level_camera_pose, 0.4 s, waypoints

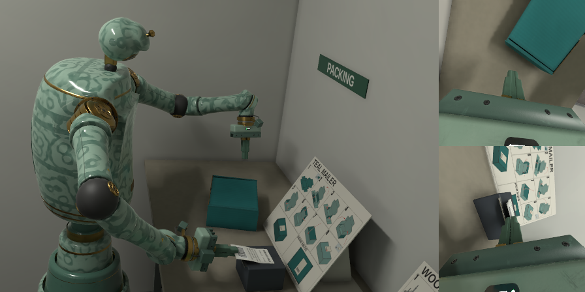R 114 773 1277, 92 19 35, 19 -98 4, 0. L 170 718 1891, 8 97 -23, -95 0 -32, 0. Base. Camera 869, 3 34 94, 100 -10 0
R529693569592519535519402504000 L542680723508597477405500468000 B500500500

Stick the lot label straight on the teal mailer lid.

R529681581593518532518402504000
